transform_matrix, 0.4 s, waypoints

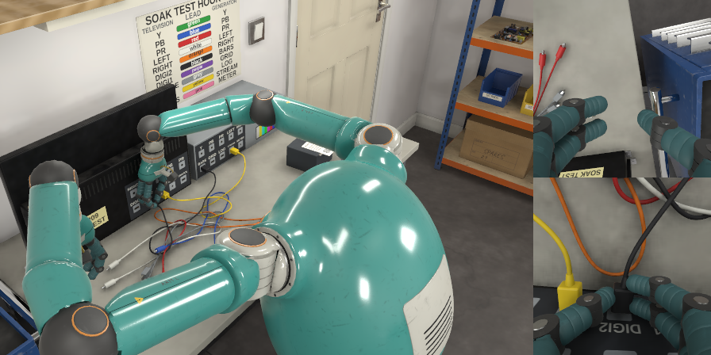R 597 15 896, 9 5 -99, -17 98 4, 9, tips 0 -14 145, 12 12 145, -12 13 146. L 341 394 1069, 12 -4 -99, 25 97 -1, 26, tips 0 22 146, 12 -21 147, -12 -21 147. Base. Camera -374 710 1785, 52 -64 -57, -77 -63 1
right matrix: -0.981 -0.173 0.089 0.597 -0.169 0.984 0.052 0.015 -0.096 0.036 -0.995 0.896; gripper: 0.009; thumb: 0.000 -0.014 0.145; index: 0.012 0.012 0.145; middle: -0.012 0.013 0.146
left matrix: -0.962 0.245 0.119 0.341 0.242 0.969 -0.039 0.394 -0.125 -0.008 -0.992 1.069; gripper: 0.026; thumb: 0.000 0.022 0.146; index: 0.012 -0.021 0.147; middle: -0.012 -0.021 0.147
base: 0.000 0.000 0.000

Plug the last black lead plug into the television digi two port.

right matrix: -0.979 -0.173 0.112 0.610 -0.168 0.984 0.053 0.014 -0.119 0.033 -0.992 0.897; gripper: 0.000; thumb: 0.000 0.013 0.130; index: 0.012 -0.006 0.137; middle: -0.012 -0.008 0.136
left matrix: -0.962 0.245 0.117 0.343 0.242 0.969 -0.039 0.394 -0.123 -0.009 -0.992 1.069; middle: -0.012 -0.022 0.147
